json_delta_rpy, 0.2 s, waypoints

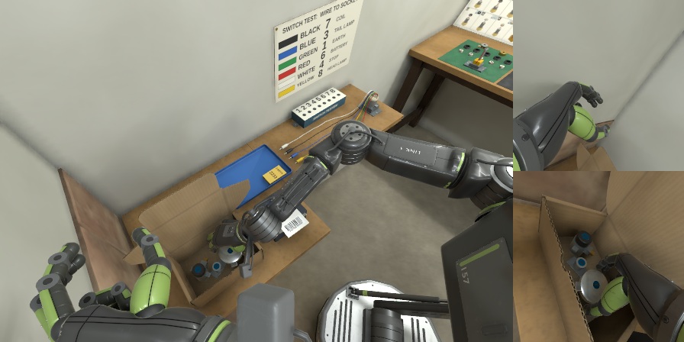R 607 -39 28, 1 0 -100, 100 4 1, 79, tips 15 0 124, 24 94 125, 6 94 125, -10 41 65, -22 40 58. L 603 127 512, 70 -67 -26, -72 -65 -24, 46, tips 15 -16 124, 24 -77 125, 6 -77 125, -10 -40 66, -21 -39 60. Base. Camera 417 166 758, 21 -55 -81, -96 -27 -7

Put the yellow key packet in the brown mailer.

{"right": {"position": {"x": 0.2, "y": -0.1, "z": 16.6}, "thumb": {"thumb_x": 0.1, "thumb_y": -0.3, "thumb_z": 0.1}, "index": {"index_x": 0.0, "index_y": 0.6, "index_z": -0.1}, "middle": {"middle_x": -0.1, "middle_y": 0.9, "middle_z": -0.1}, "ring": {"ring_x": 0.0, "ring_y": -0.1, "ring_z": 1.2}, "little": {"little_x": 0.5, "little_y": -0.3, "little_z": 0.4}}, "left": {"position": {"x": 0.1, "y": 0.0, "z": 0.0}, "rotation": {"roll": 0.1, "pitch": 0.1, "yaw": 0.0}, "thumb": {"thumb_x": 0.1, "thumb_y": 0.4, "thumb_z": -0.1}, "index": {"index_x": 0.0, "index_y": -0.1, "index_z": -0.1}, "middle": {"middle_x": 0.1, "middle_y": -0.2, "middle_z": -0.1}, "ring": {"ring_x": -0.1, "ring_y": 0.2, "ring_z": 0.2}, "little": {"little_x": 0.4, "little_y": 0.0, "little_z": -0.5}}, "base": {"forward": 0.1, "left": -0.1, "turn_left": 0.0}}
